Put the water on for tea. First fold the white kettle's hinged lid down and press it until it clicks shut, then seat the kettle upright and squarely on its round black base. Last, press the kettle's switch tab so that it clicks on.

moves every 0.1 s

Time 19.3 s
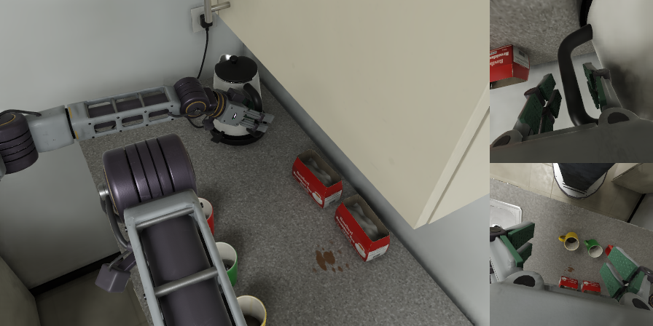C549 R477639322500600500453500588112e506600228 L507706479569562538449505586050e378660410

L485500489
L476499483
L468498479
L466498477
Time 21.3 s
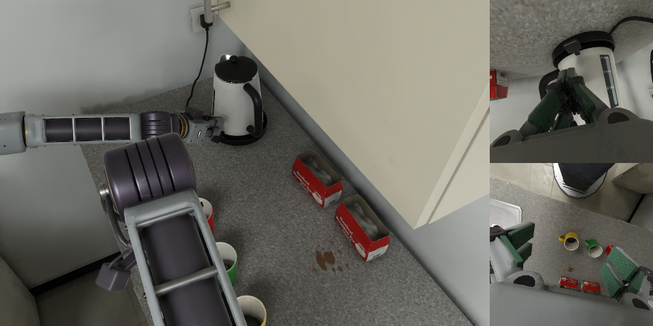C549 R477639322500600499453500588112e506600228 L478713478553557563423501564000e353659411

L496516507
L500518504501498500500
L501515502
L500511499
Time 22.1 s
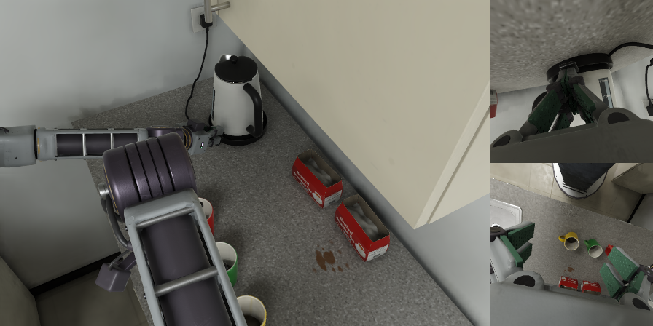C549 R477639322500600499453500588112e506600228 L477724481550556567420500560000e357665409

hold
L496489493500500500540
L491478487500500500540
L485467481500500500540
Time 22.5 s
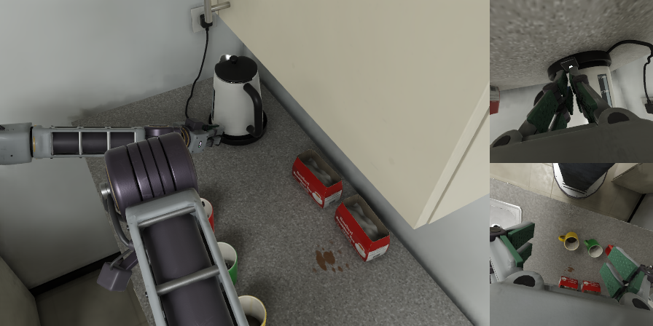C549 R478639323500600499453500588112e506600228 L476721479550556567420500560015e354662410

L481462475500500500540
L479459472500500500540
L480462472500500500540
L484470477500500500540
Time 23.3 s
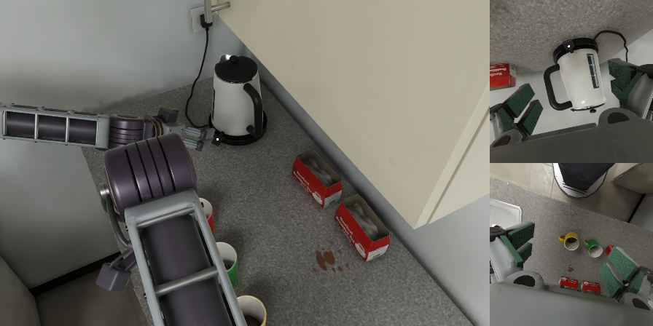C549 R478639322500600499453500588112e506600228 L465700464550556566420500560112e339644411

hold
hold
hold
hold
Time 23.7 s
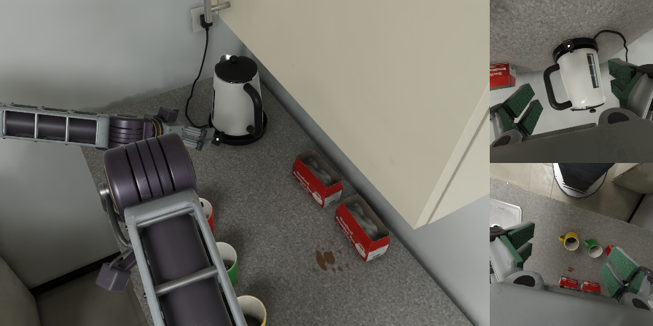C549 R477639322500600499453500588112e506600228 L465700464550556566420501560112e339644411

hold
hold
hold
hold
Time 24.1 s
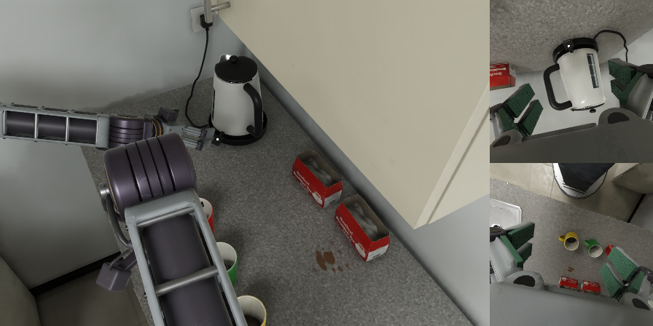C549 R478639323500600499453500588112e506600228 L465700464550556566420501560112e339644411

hold
hold
hold
hold
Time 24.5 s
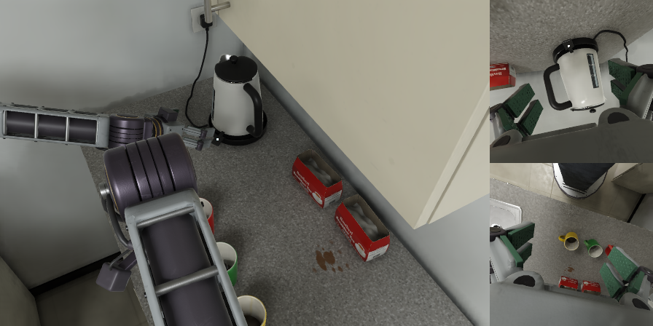C549 R478639323500600499453500588112e506600228 L465700464550556566420501560112e339644411

done
